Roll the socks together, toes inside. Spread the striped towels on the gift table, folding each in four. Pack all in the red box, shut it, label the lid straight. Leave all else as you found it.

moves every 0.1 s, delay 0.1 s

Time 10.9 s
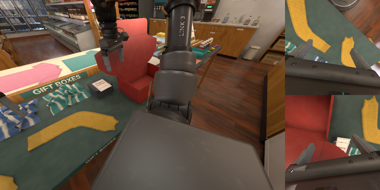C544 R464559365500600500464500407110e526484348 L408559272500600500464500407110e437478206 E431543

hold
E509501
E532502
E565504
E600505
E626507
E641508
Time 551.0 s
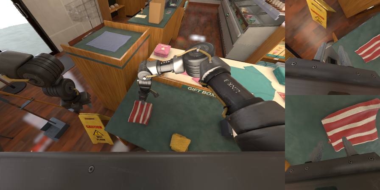C555 R504657344501600502462503408055e553557326 L419624310495599514594500534036e368530297 E500554

R499530503498492501500
R500529502499495500500
R500523500500497500500
R500516499
R501508500
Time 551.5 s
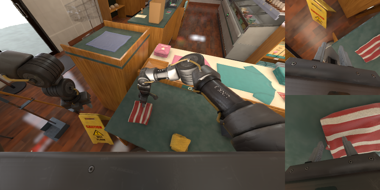C555 R503671345500600500474500404055e550567325 L419624310495599514594500534036e368530297 E500554

hold
R501500501
R500500500
hold
R500501500
R500504500
R500507500
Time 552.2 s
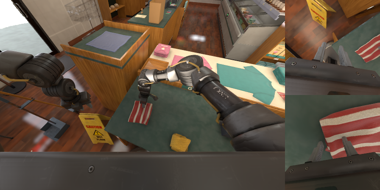C555 R503673345500600500474500404055e550569324 L419624310495599514594500534036e368530297 E500554

R500508500
R500506499
hold
hold
hold
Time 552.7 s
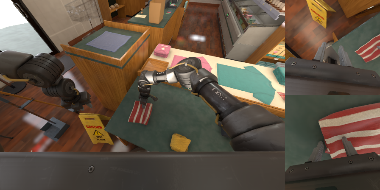C555 R503675345500600500474500404055e549571324 L419624310495599514594500534036e368530297 E500554

R500501499500500500495
R500501498
R500501497
R499501496500500500495
R499501496500500500495
R499501496500499500495
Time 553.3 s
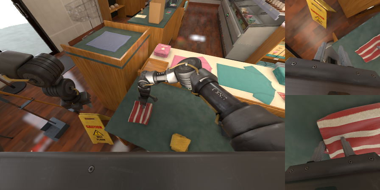C555 R503675344500600500474500404044e549571324 L419624310495599514594500534036e368530297 E500554

R500501497500499500495
R500501497500500500495
R500501497500500500495
R500501496500500500495
R500501497501500499495
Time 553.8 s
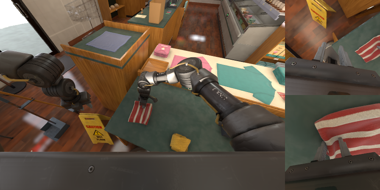C555 R502675342499600500474499403032e550571324 L419624310495599514594500534036e368530297 E500554

R500501497501500499495
R499501497500500500495
R499502496500500500495e499498500
R500502496500500500495
R500501496500500500495
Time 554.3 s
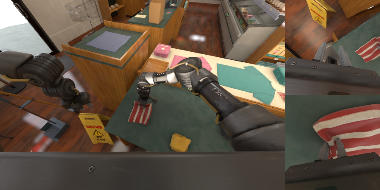C555 R502675341500600500474500403022e549571324 L419624310495599514594500534036e368530297 E500554

R499501497500500500495
R499502497500500500495
R500502497500500500495
R500501498
R500502499499500500497
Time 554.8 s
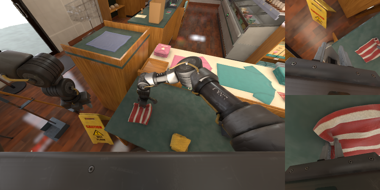C555 R502675340500600501474501403012e549570324 L419624310495599514594500534036e368529297 E500554

hold
R500502499500500500497
hold
R500502499500500500497
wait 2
R499496498499500500496
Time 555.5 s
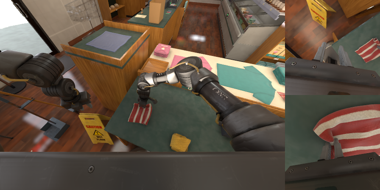C555 R502675340500600501474500403011e549570324 L419624310495599514594500534036e368529297 E500554

R499490496
R499482494500500500500
R499476492
R498472492
R498474492
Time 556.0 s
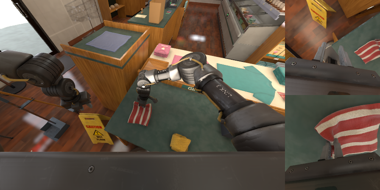C555 R501668337500600500474500403010e551566325 L419624310495599514594500534036e368529297 E500554

R498479494
R499486496
R500492498
hold
hold
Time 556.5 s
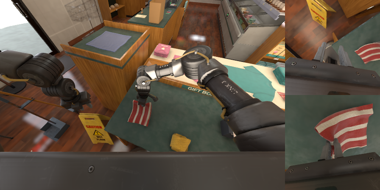C555 R501660335500600500474500403010e553560326 L419624310495599514594500534036e368529297 E500554

hold
R498493495e499491500
R496484489
R496474484
R498469481
R500466483
